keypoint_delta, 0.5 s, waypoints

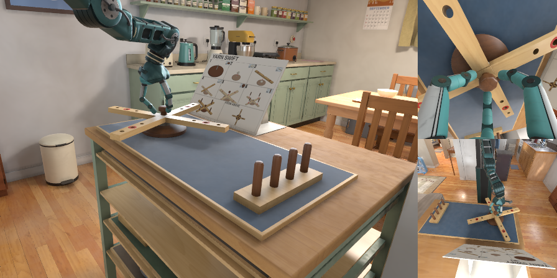R -151 235 965, 22 97 4, 96 -23 16, 47, tips 0 -32 152, 28 16 152, -27 16 152. Base. Camera 332, 1 34 94, 100 -4 0

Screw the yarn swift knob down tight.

R524499478507499494404501591t500501500i500500500m500500500 B500500500
